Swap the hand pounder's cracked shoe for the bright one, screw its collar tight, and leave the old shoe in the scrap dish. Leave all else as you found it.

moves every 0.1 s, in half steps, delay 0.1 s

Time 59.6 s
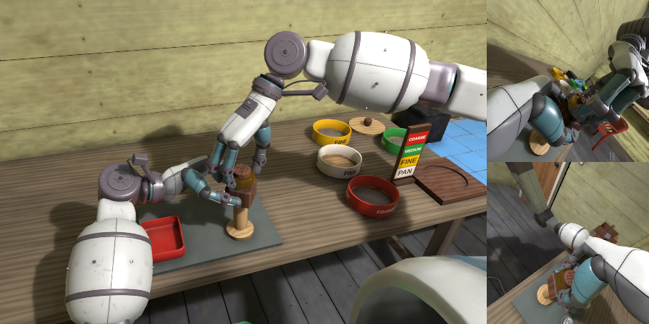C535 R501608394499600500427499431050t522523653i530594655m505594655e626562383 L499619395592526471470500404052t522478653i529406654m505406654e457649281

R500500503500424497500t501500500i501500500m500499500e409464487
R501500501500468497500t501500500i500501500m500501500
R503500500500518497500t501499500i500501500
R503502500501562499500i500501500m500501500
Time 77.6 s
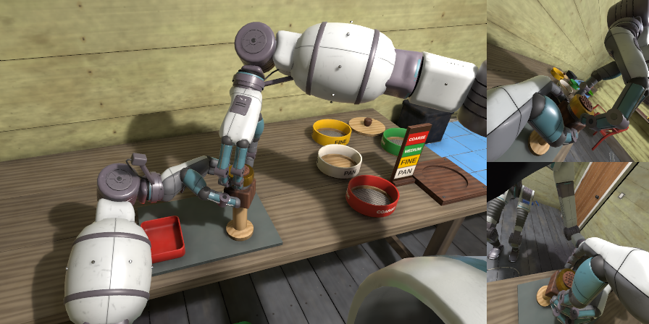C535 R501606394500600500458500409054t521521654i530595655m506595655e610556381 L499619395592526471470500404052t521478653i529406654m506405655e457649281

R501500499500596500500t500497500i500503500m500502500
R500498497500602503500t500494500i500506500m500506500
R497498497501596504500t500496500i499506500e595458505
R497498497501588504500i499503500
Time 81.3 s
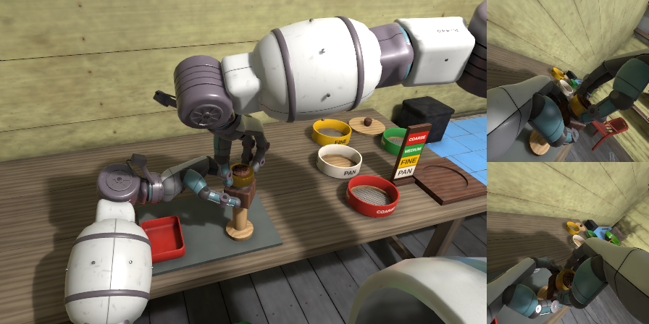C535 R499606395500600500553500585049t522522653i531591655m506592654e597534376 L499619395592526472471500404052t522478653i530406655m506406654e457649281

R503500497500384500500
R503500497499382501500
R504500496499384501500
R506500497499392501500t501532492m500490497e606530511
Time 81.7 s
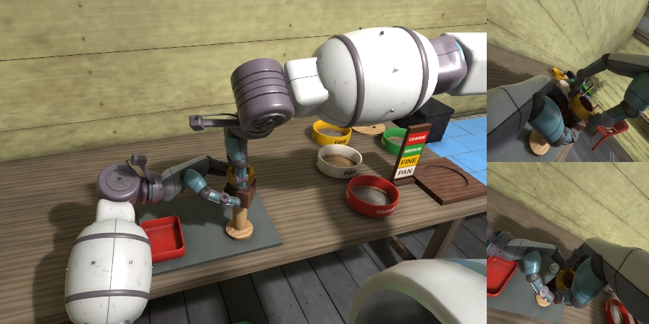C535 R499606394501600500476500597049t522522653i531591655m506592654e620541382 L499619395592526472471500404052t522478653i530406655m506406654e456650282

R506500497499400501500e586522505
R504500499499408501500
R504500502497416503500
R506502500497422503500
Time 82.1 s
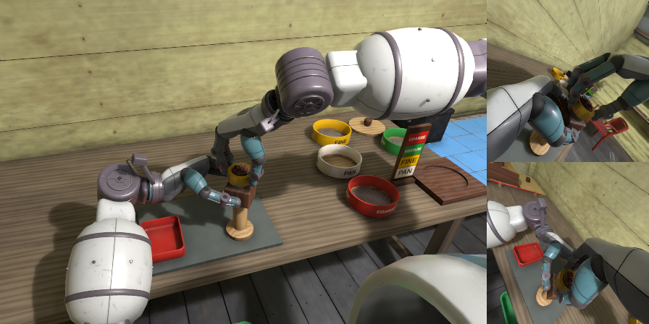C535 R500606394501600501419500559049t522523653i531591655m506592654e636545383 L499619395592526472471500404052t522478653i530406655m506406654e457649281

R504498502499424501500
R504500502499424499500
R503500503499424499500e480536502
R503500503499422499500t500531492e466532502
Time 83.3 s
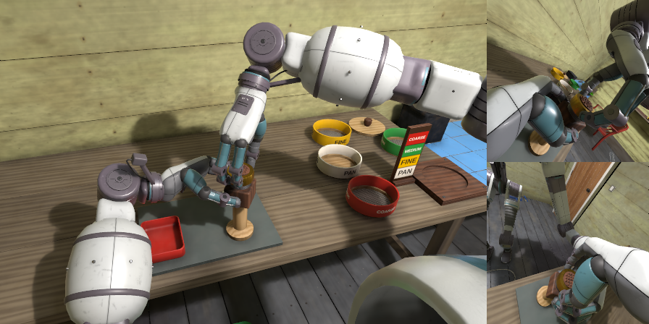C535 R501606394499600500456499410049t520523653i531591655m506593654e612559381 L499619395592526471470500405052t522478653i530406655m506406654e457649282

R500492500501468499500t504531493i498479495m501488497
R500494500
hold
hold
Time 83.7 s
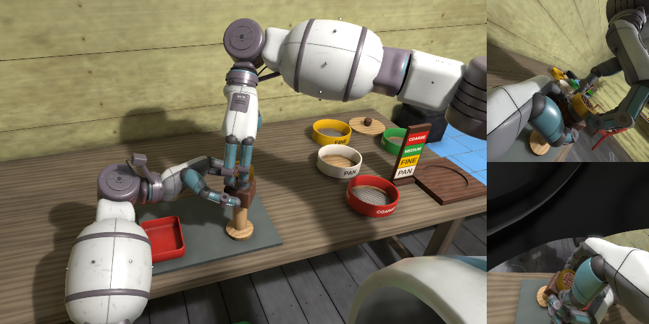C535 R501605394500600500480500402049t520523653i530591655m506593654e603555379 L499619395592526471470500405052t522478653i530406655m506406654e457649282

hold
R500492500500484500500
R500484500500468500500e462480489
R497476500500460500500e452462484
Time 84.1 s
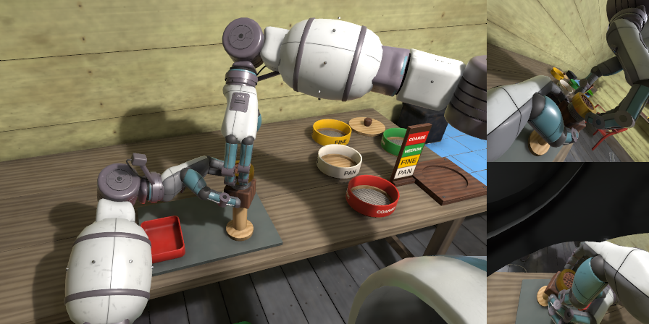C535 R501604395500600500483500401049t520523653i530591655m506593654e602555379 L499619395592526471470500405052t522478653i530406655m506406654e457649282

R500468500501462499500e455450484 Lt501475495i499516497m500509498
R506456503501476499500e474454489 Lt500492499i500505499m500503499
R514450509501492499500e494464497 Lt500501500i500499500m500499500
R540462526500506500500e532480511
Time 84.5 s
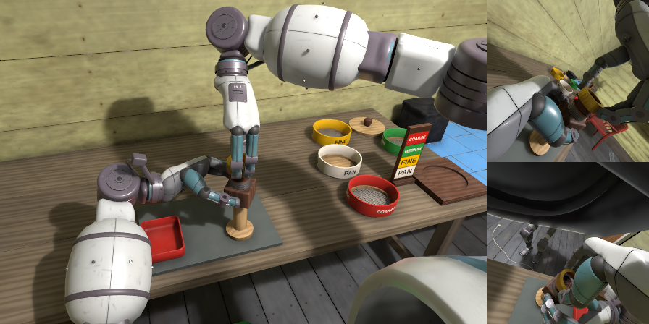C535 R501598395500600500507500400049t520523653i530591655m506593654e594547376 L499619395592526471470500405053t522479653i529406655m506405654e457649282

R565484543500512500500e562494519 L499498501t500501500
R584504556500516500500e580504524 L490492504500500503500i500499500m500499500
R587518558500518500500e583508521 L481484506503500506500t500502500i500497500m500497500
R584532556500520500500e581518520 L481476506505500514500t500507500i500493500m500493500
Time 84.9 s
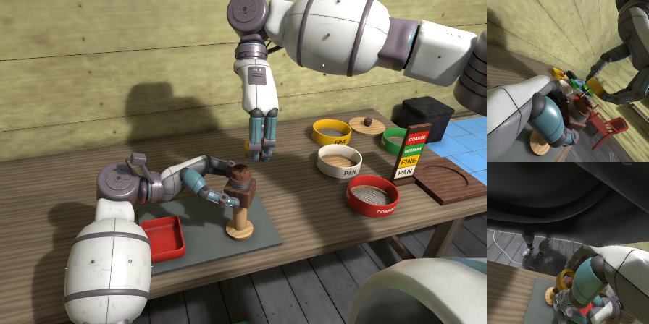C535 R512594402500600501501501400049t520523653i530591655m506593654e605545379 L498618396592526471470500404057t521481653i530404655m506404655e456649282

R576540550499520499500e573520514 L490474504506500521500t500510500i500491500m500491500
R565542541497518500500 L497470500509500530500m500492500
R552532536500514500500 L501468499511502533500t500504500m500497500
R539524524500510500500 L503464497511502536500
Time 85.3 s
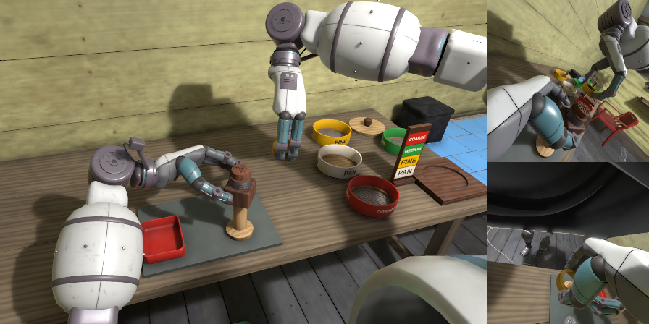C535 R528601412500600500487500401049t520523653i530591655m506593654e619548382 L495614397588540473471500404074t521490653i530396655m506395655e450643284

R525514515500508500500 L504466499511502536500t500499500
R512508508 L504466499513500537500
L504466499513500537500
L506466497513500537500
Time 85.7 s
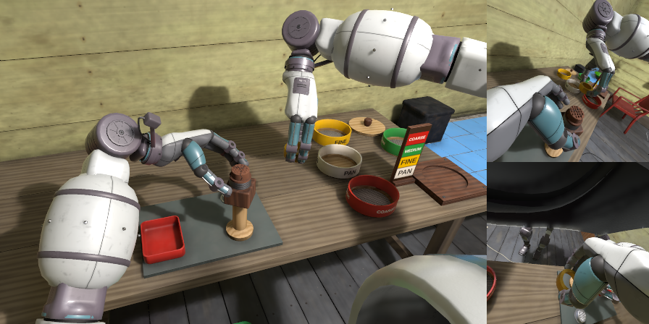C535 R534605416500600500482500402049t520523653i530591655m506593654e625551383 L496608396574562476470500405075t521490653i530395655m506394655e442634287

L504466499513500537500
L506466497511502536500
L506466497511502536500
L506468497511500536500
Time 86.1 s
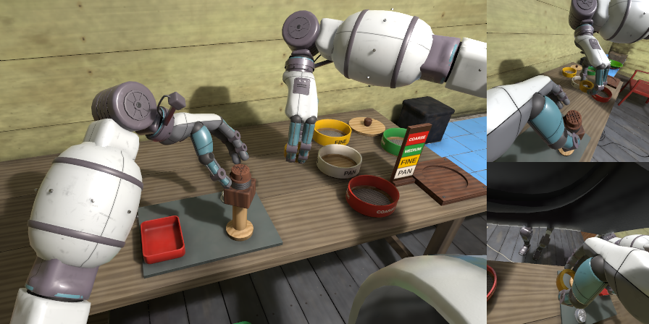C535 R534605416500600500482500402049t520523653i530591655m506593654e625551383 L496602396555581482469500405075t521490653i530395655m506394655e434623290

L509470497513500537500
L510472496513502537500
L514474495513502537500t500498500i500501500m500502500
L516478494511500536500t500495500i500505500m500505500
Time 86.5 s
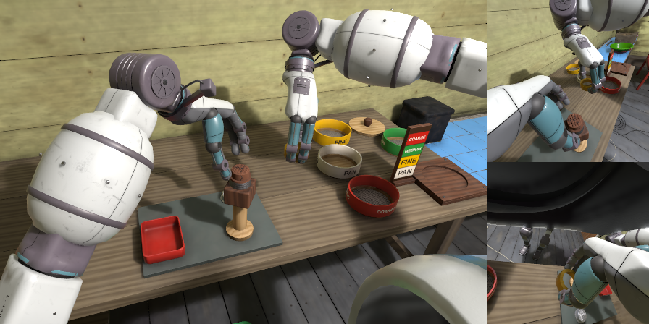C535 R534605416500600500482500402049t520523653i530591655m506593654e625551383 L496597396533594490469500405075t521490653i530395655m506394655e429613294

L519480494511500533500t500493500m500502500
L519486494510502529500t500499500i500501500m500501500
L519490494508502523500t500500499i500501500m500501500
L514494495505500517500t501490499i500507499m500505499
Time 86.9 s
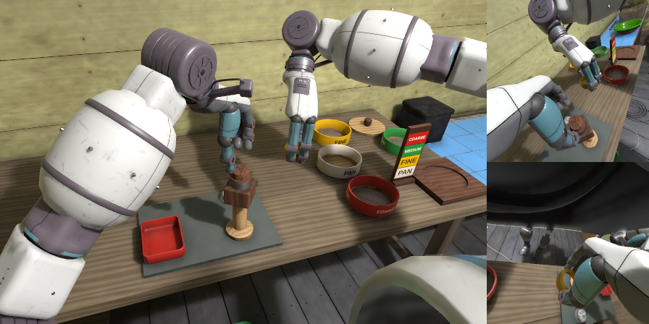C535 R534605416500600500482500402049t520523653i530591655m506593654e625551383 L499593395510600497469500405066t521485653i530399655m506397655e427605299

L510496496504500513500t500499500i500501500m500501500
L506498497m500501500
Lm500499500
hold
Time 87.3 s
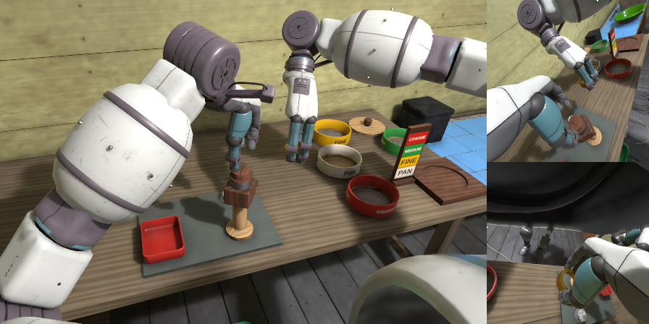C535 R534605416500600500482500402049t520523653i530591655m506593654e625551383 L501592395500600500468500405062t522482653i530401655m506400654e427603302

Rt504531492m500488496
hold
L500506500t500496500i500503500m500503500
L500520500t500494500i500505500m500505500
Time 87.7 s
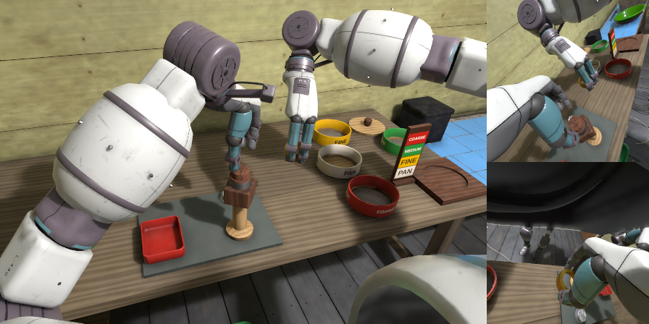C535 R534605416500600500482500402049t521523653i530591655m505592654e625551383 L501592395500600500468500405064t521484653i530400655m506400654e427603302

L500532497i500505500
L500538497t500496500i500505500m500505500e501520480
L500536497i500502500m500501500
L500532500t501488499i500508499m500504500
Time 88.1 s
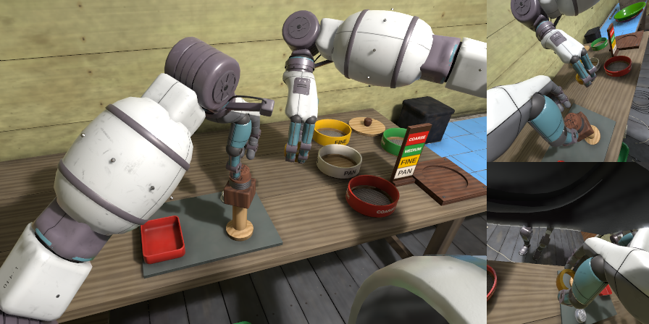C535 R534605416500600500482500402049t522523653i530591655m505592654e625551383 L501598394500600500468500405053t521479653i530405655m506405654e427605299

L499520499t500499500i500502500m500501500
L500510497t500494499i500506499m500503500
Lt499505500i500497500m500500501
L500500500
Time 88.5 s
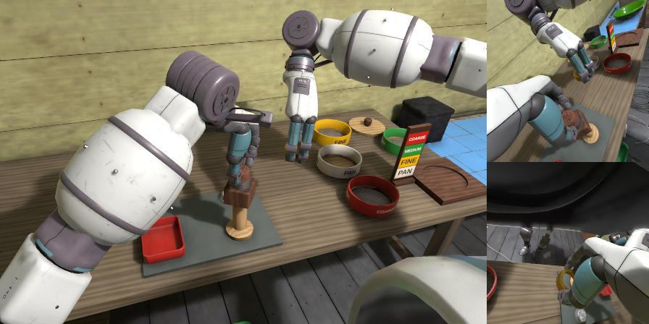C535 R534605416500600500482500402049t522523653i530591655m505592654e625551383 L500602394500600500468500405043t522473653i529411654m506408654e427607296

Lt500499500i500502500m500502500
Lt500494501i500508501m500506500
Lt500490500i500511500m500510499
Lt500490500i500506500m500511500
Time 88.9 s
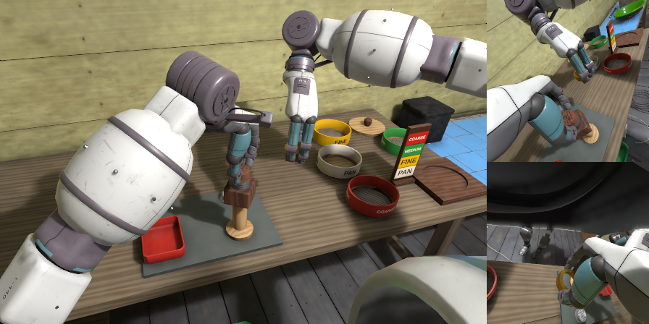C535 R534605416500600500482500402049t522523653i530591655m505592654e625551383 L500602394500600500468500405039t521472653i530413655m506411655e427607296

Lt500499499i500501499m500499499
Lt501489497i500507498m500500499
Rt502531493 Lt502481494i500513496m500502497
Lt501485496i500511497m500503499
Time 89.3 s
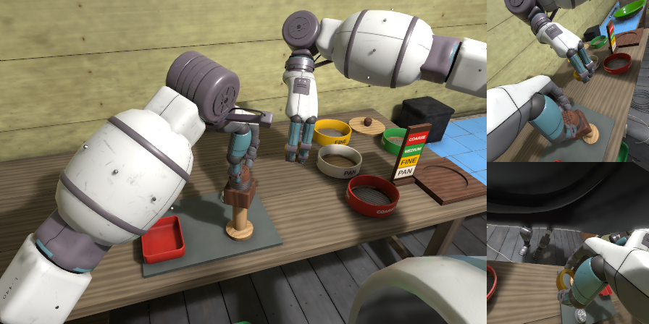C535 R534605416500600500482500402049t522523653i530591655m505592654e625551383 L500602394500600500468500405032t521468653i530415654m506415654e427607296

Lt502483496i500514497m500506499
Lt502482496i499515497m500507499
Li499515496
Lt502480495i499515496m500507498
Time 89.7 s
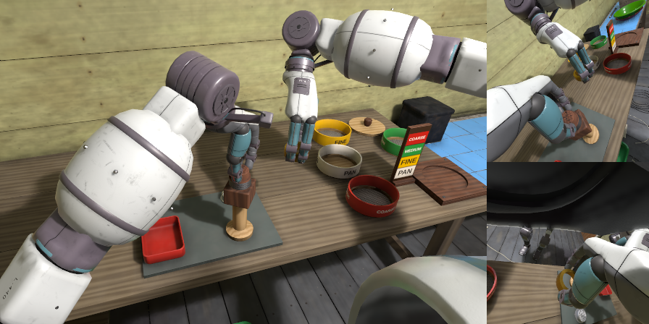C535 R534605416500600500482500402049t521522653i530591655m505592654e625551383 L500602394500600500468500405030t521467653i530417655m506416654e427607296

hold
L500498500
L500486500
Rt501532492m501489497 L500472500
L493460498t503478494i500515496
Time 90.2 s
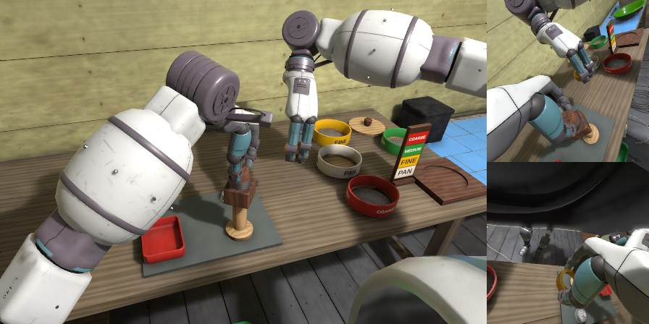C535 R534605416500600500482500402049t521522653i530591655m505592654e625551383 L500602394500600500468500405030t521467653i530417654m505417654e427607297

L479460495t503479495i500514496
L450478487t503476493i499516495
L424502480t503474492i499518494m501508497
L408524474t503471491i499520494m501509497e476504413
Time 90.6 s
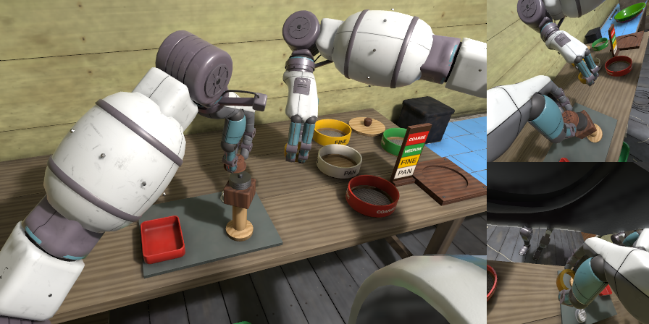C535 R534605416500600500482500402049t520523653i530591655m505592654e625551383 L496595393500600500468500405030t521467653i530417654m505416654e425603296

L403532472e488518413
L408544474e498530415
L412548478e500528421
L414558478e510540428
